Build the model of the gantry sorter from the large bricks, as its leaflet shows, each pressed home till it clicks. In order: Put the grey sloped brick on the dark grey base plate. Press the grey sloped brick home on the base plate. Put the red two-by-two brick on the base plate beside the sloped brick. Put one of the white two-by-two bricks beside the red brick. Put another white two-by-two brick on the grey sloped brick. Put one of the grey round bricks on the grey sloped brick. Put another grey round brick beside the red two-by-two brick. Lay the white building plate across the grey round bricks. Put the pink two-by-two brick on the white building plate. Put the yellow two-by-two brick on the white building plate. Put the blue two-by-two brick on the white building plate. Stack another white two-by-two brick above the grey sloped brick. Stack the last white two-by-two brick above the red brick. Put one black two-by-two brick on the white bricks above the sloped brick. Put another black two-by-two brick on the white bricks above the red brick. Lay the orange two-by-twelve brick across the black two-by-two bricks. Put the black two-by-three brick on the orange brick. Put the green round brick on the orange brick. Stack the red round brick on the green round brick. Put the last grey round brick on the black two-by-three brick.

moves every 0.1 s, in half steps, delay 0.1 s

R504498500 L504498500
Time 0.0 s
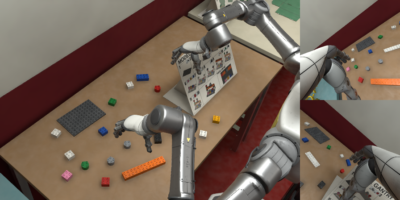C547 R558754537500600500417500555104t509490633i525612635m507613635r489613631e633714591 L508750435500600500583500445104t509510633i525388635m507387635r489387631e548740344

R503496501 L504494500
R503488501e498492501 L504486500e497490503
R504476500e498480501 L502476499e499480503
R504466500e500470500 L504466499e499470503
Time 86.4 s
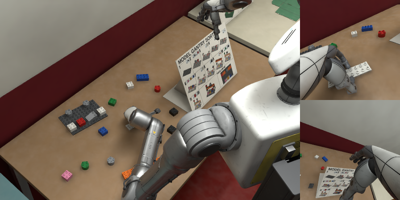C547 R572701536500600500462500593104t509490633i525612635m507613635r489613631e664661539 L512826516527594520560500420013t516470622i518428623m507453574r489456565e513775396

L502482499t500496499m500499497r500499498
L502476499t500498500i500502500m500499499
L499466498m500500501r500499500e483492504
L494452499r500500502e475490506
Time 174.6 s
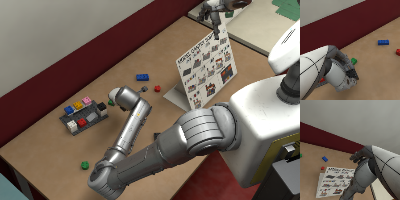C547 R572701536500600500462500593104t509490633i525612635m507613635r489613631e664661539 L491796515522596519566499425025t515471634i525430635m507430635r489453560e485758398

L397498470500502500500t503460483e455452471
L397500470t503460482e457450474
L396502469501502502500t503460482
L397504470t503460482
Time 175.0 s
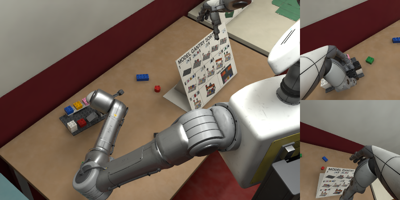C547 R572701536500600500462500593104t509490633i525612635m507613635r489613631e664661539 L465797508523596518564499423025t515471634i525430635m507430635r489453560e474745389

L399508472500502500500t503460482
L403512471t503460482
L418518475t503460483
L437524481500500503500t502460483
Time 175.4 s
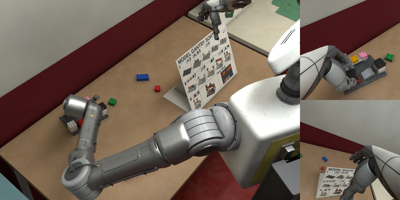C547 R571701536500600500462500593104t509490633i525612635m507613635r489613631e664661538 L443800501524595518563499422025t515471634i525430635m507430635r489453560e469737387

L465524488t502460482
L485518493t502460482i498521492
L498510497500500500500t502460482
Lt502460483
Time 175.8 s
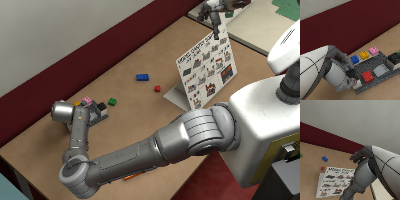C547 R572701536500600500462500593104t509490633i525612635m507613635r489613631e664661538 L435805499523596518563499422025t515471634i527430635m507430635r489453560e468737389

L503498498t502460483
Lt502460483
Lt502460483
Lt502460483
L504496499t502460483
L507496500t502460483
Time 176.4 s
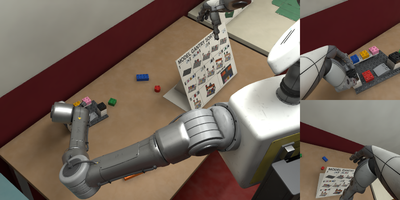C547 R571701536500600500462500593104t509490633i525612635m507613635r489613631e664661538 L436805499524596518563499422025t515471634i527430635m507430635r489453560e468737389

Lt502460483
Lt502460483
Lt502460483
Lt502460483
L502502499t502460483
L502512499502496499500t502460483
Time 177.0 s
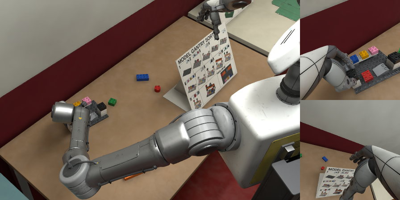C547 R572701536500600500462500593104t509490633i525612635m507613635r489613631e664661538 L436805500524596518563499422025t515471634i527430635m507430635r489453560e469737389

L502516499t503460483
L502512499t503460482
L501506502t503460482
L501502502t503460482
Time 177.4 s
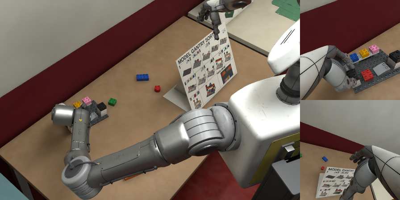C547 R572701536500600500462500593104t509490633i525612635m507613635r489613631e664661538 L436809500524595519564499423025t515471634i527430635m507430635r489453560e470740390

L502500499t503460482
L501500494t503460482
L503500493t503460482
L508500494t503460482
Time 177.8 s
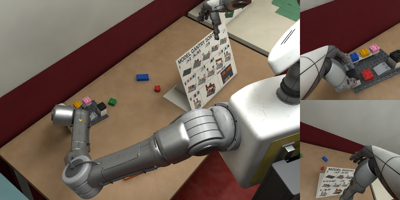C547 R572701536500600500462500593104t509490633i525612635m507613635r489613631e664661538 L435809500524595519564499423025t515471634i527430635m507430635r489453560e470740389

L509500499t503460483
L507500503t503460482
L505500504t503460482
L501502502t503460482
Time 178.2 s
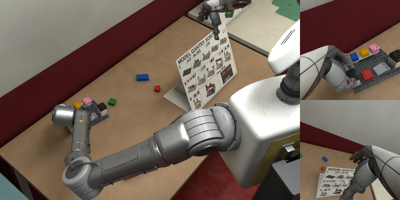C547 R572701536500600500462500593104t509490633i525612635m507613635r489613631e664661539 L436809500524595519564499423025t515471634i527430635m507430635r489453560e470740389

L502504499t503460482
L502508496t503460482
L502514496t503460482
L503518498t503460482
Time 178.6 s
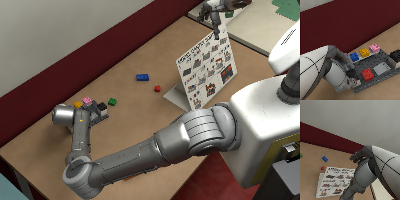C547 R572701536500600500462500593104t509490633i525612635m507613635r489613631e664661539 L436809500524595519564499423025t515471633i527430635m507430635r489453560e470740390

L503516498t503460483
Lt503460483
Lt503460483
Lt503460483
